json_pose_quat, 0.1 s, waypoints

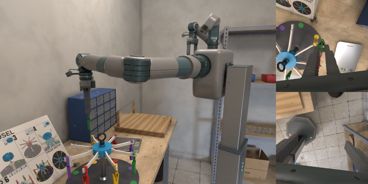R 337 -352 549, 0 0 -100, 0 -100 0, 128. L 459 658 287, 0 -1 -100, 74 -67 1, 15. Base. Camera -336 1221 571, 62 -76 -19, -78 -63 0
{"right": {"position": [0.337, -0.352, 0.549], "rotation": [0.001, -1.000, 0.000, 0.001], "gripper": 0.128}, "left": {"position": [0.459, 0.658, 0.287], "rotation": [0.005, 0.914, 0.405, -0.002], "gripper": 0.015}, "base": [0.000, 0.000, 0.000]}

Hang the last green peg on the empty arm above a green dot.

{"right": {"position": [0.337, -0.352, 0.548]}, "left": {"position": [0.444, 0.703, 0.286], "rotation": [0.000, 0.938, 0.347, -0.002], "gripper": 0.000}, "base": [0.000, 0.001, 0.000]}
